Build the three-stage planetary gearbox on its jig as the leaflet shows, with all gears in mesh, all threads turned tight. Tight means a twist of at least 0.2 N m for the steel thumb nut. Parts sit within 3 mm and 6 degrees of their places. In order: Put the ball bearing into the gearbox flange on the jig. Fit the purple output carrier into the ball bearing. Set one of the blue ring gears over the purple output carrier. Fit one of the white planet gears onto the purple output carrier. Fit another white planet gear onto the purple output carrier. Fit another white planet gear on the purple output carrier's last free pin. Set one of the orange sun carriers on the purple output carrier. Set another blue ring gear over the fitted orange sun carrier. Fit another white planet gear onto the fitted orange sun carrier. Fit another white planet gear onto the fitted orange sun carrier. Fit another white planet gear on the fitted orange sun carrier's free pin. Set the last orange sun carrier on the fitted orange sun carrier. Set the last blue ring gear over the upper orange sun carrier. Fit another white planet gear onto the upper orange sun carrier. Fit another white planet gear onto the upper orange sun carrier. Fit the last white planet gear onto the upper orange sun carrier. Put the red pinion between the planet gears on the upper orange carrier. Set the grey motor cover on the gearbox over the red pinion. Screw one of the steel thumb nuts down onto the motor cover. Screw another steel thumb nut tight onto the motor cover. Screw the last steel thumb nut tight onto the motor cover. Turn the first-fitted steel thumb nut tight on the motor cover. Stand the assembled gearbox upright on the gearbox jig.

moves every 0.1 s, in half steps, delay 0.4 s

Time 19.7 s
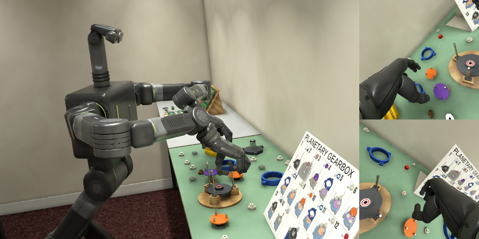C515 R530626530499600498600501491016t517525607i517569607m506544574r490541566l479539560e450566480 L522623603500600500401500511079t515500624i524406626m506406625r490460566l478461560e517579683

L496520502
hold
hold
hold
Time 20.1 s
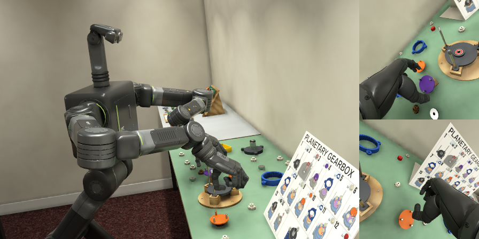C515 R526633520500600500599500485016t517525607i517569607m506544574r490541566l479539560e441570476 L516639600500600500401500510079t515500624i524406626m506406625r490460566l478461560e517590678

hold
hold
R500498506 L499496504
hold
R499498504 L499496504
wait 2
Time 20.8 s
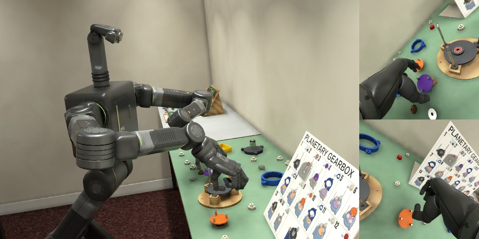C515 R526633520500600500599500484016t517525607i517569607m506544574r490541566l479539560e440570476 L516640600500600500401500510079t515500624i524406626m506406625r490460566l478461560e516592678

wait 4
L499514501500498500500t500494500i500504500m500505500e500502500
L499528501
L497530503t500494500i500504500m500505500
L497522503t500494500i500504500m500505500
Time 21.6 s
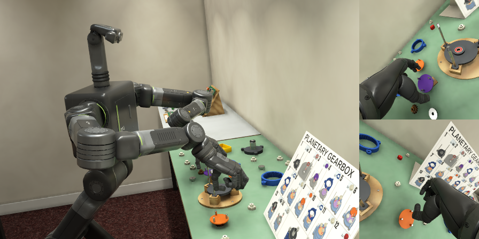C515 R526633521500600500599500484016t517525607i517569607m506544574r490541566l479539560e441570476 L516640600500600500401500510079t515500624i524406626m506406625r490460566l478461560e516591678

L500512503i500504500m500505500
L499506501t500495500i500504500m500505500
Lt500495500i500505500m500505500
Lm500505500
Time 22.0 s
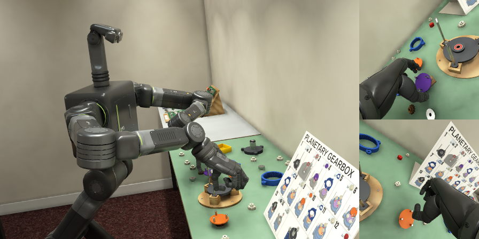C515 R526633521500600500599500484016t517525607i517569607m506544574r490541566l479539560e441570476 L516645600500600500400500510069t515495624i524410626m506411625r490460566l478461560e516593678

Lt500501500i500505500m500505500
Li500505500m501500500
Li500505500
Li500505500m500499500
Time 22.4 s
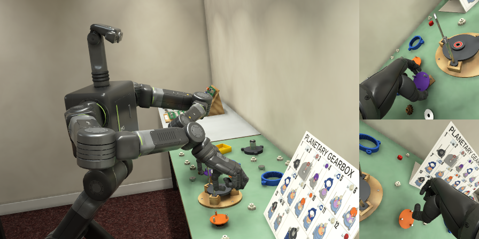C515 R526633521500600500599500484016t517525607i517569607m506544574r490541566l479539560e441570476 L516647600500600500400500509058t515489624i524415626m506416625r490460566l478461560e515594678

L500494503t500495500i500501500m500503500l501500499
L500488503t500494500r500499498l501500497
L497476503t500493500r500500497
L497466503i499502500m500503500r500500497
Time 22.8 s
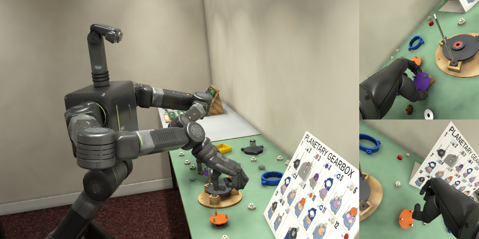C515 R526633521500600500599500484016t517525607i517569607m506544574r490541566l479539560e441570476 L516647600500600500400500509056t515491624i524420626m507418625r490460566l478461560e515594678

L499460501t500495500m500503499r500500497l500499498
L499460501
L499472501r500499498
Le504488501
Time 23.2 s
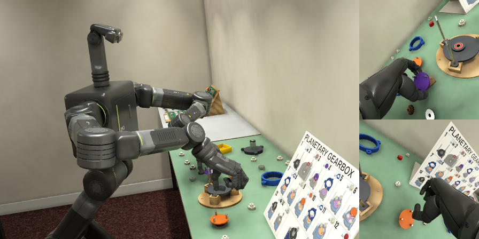C515 R526633521500600500599500484016t517525607i517569607m506544574r490541566l479539560e441570476 L516645600500600500400500509054t515489624i524420626m507419626r490460564l479461558e515593678

hold
hold
hold
Ri500501503m500500501
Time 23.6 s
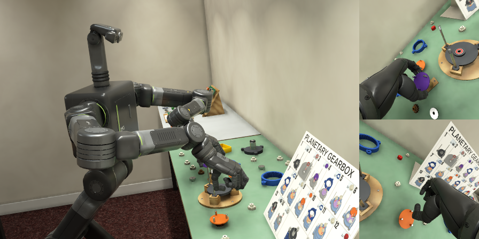C515 R526633521500600500599500484016t517525607i517569607m506544574r490541566l479539560e441570476 L516638600500600500400500509054t515489624i523420626m506420625r490460562l479460556e516590678

Rt501494508i500509511m499501512
Rt502481516i501522517m498514535
Rt502470516i504531513m499537547
Rt500471508i506523506m501557537
Rt498480501i506511501m502543518
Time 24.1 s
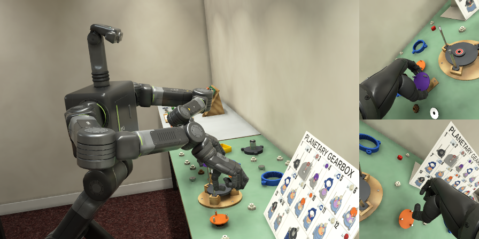C515 R526633521500600500599500484017t517525607i517570609m506543575r490541566l479539560e441570476 L516638600500600500400500509054t515489624i523420626m506420625r490459561l479460556e517589678

Rt497491499i504506499m501528502
Rt497496499m500512499
hold
R497498492500502500500i500501500 L497488503500502500500
